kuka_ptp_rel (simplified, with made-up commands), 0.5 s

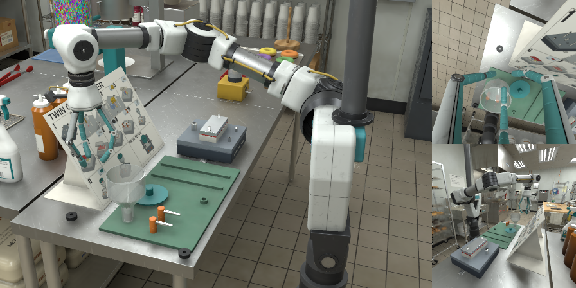R joints 112 16 -98 62 -73 97 -25, 616 0 178, -2 0 -100, -31 -95 1, 42, tips 0 -28 199, 24 14 199, -23 14 199. Torso joints 322. Base. Camera 101 1039 808, 16 -87 -46, -98 -20 2

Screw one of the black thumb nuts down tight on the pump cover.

PTP_REL {A1 -8.55, A2 -4.60, A3 -2.22, A4 -9.91, A5 -4.46, A6 -6.77, A7 -14.52}
GRIP(42.0)
